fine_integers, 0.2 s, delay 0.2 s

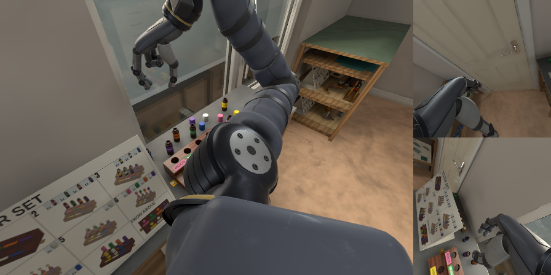R 264 -431 408, 0 1 -100, 99 15 1, 41, tips 15 19 124, 24 74 125, 6 75 125, -10 40 66, -21 39 60. L 440 320 475, 0 0 -100, -100 0 0, 96, tips 15 12 123, 21 -106 124, 4 -106 125, -13 -107 122, -28 -104 102. Base. Head -77 46. Camera 68 -79 623, 16 -68 -72, -97 -22 0
26416,-43055,40807,20510,23796,109,4075,1515,1884,12410,2362,7444,12525,603,7474,12506,-970,4034,6614,-2140,3902,5960,44002,31964,47532,22206,-22209,0,9600,1509,1202,12308,2107,-10567,12423,401,-10620,12530,-1251,-10691,12154,-2811,-10438,10221,0,0,0,-13452,8039

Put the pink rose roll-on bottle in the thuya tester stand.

21935,-52238,39720,20035,24188,13,4085,1526,1858,12412,2358,7424,12522,599,7483,12503,-973,4038,6679,-2122,3906,6009,44039,32005,47516,22210,-22211,-4,9600,1509,1202,12308,2107,-10566,12423,401,-10620,12530,-1251,-10690,12154,-2811,-10438,10221,1,0,0,-13437,8038
